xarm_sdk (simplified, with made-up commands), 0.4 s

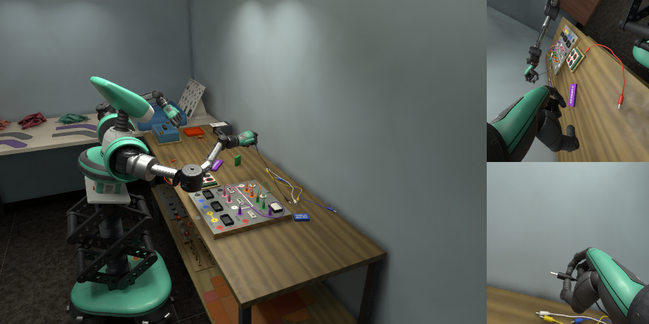R 741 -116 997, 68 32 -66, 73 -18 66, 1, tips 18 35 106, 20 56 108, 7 45 62, -10 43 56, -22 42 51. L 433 292 1002, 41 4 -91, -10 100 0, 24, tips 16 -20 106, 16 -74 108, 6 -44 74, -10 -40 66, -21 -39 59. Base. Camera -55 -1672 1667, 39 82 -41, 90 -43 0
right.set_servo_cartesian([741.4, -116.5, 997.1, 135.0, -20.6, 95.7])
right.set_gripper_position(6)
right.move_thumb(17.6, 34.8, 105.9)
right.move_index(19.9, 56.0, 107.8)
right.move_middle(6.8, 45.0, 62.0)
right.move_ring(-9.9, 43.3, 55.6)
right.move_little(-21.9, 41.9, 50.7)
left.set_servo_cartesian([433.4, 292.0, 1002.4, 179.8, 24.2, -174.5])
left.set_gripper_position(216)
left.move_thumb(16.3, -19.5, 106.2)
left.move_index(16.3, -74.0, 107.9)
left.move_middle(6.4, -43.9, 74.0)
left.move_ring(-9.8, -40.2, 66.0)
left.move_little(-21.2, -39.5, 59.1)
base.move(0.0, 0.0, 0.0)

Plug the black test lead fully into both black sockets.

right.set_servo_cartesian([731.0, -107.9, 1061.8, 118.8, -14.4, 108.1])
right.set_gripper_position(0)
right.move_thumb(19.1, 44.8, 101.0)
right.move_index(20.6, 46.9, 101.7)
right.move_middle(6.8, 44.8, 62.7)
right.move_ring(-10.2, 43.6, 55.1)
right.move_little(-21.5, 41.9, 50.7)
left.set_servo_cartesian([433.4, 292.0, 1002.7, 179.8, 24.2, -174.5])
left.set_gripper_position(217)
left.move_thumb(16.2, -19.4, 106.2)
left.move_index(16.2, -74.0, 107.8)
left.move_middle(6.4, -43.9, 74.1)
left.move_ring(-9.9, -40.2, 65.8)
left.move_little(-20.9, -39.5, 59.2)
base.move(0.0, -0.1, 0.0)
